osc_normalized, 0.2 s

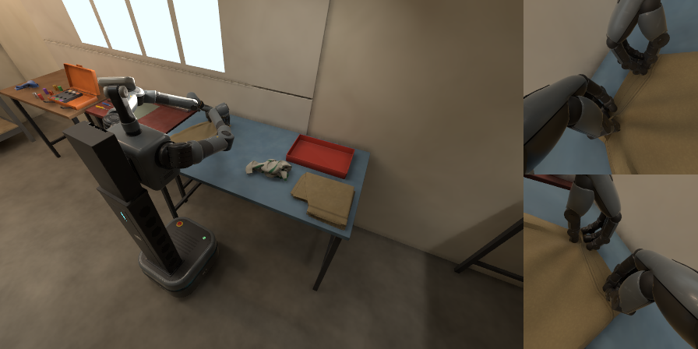R 726 55 20, 3 2 -100, 85 52 3, 0, tips 17 49 118, 24 56 124, 6 57 123, -13 55 121. L 731 174 21, 2 -1 -100, -87 49 -2, 12, tips 16 -37 125, 25 -69 125, 6 -61 125, -13 -54 121. Base. Camera -423 -904 965, 62 35 -70, 49 -87 1

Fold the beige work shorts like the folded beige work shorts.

[-0.005, -0.008, 0.003, 0.000, 0.000, 0.000, 1.00, 0.005, 0.006, -0.004, 0.000, -0.008, -0.003, 0.000, -0.012, -0.003, 0.001, -0.010, 0.001, -0.008, 0.001, 0.001, 0.000, 0.000, 0.000, 1.00, 0.012, -0.054, -0.021, -0.005, 0.035, -0.005, 0.000, 0.015, -0.003, 0.001, -0.041, 0.002, 0.000, 0.000, 0.000]
